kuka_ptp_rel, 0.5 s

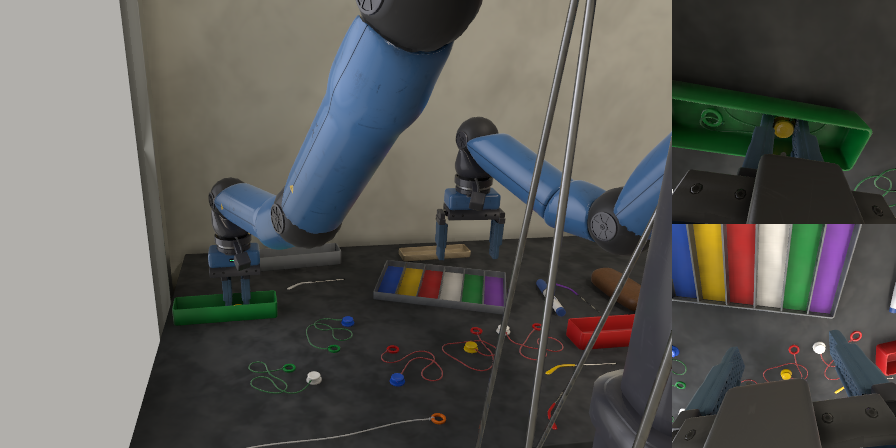R joints -26 29 78 0 -107 26, 550 9 132, 0 0 -100, 0 -100 0, 94. L joints 27 33 52 0 -85 -21, 562 458 22, 0 0 -100, 10 -100 0, 23. Torso joints 733. Base. Camera -483 322 582, 93 -5 -35, -6 -100 0

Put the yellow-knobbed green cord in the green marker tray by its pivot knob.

L: PTP_REL {A1 0.00, A2 -0.04, A3 0.35, A4 0.00, A5 -0.31, A6 0.00}
L: GRIP(36.0)
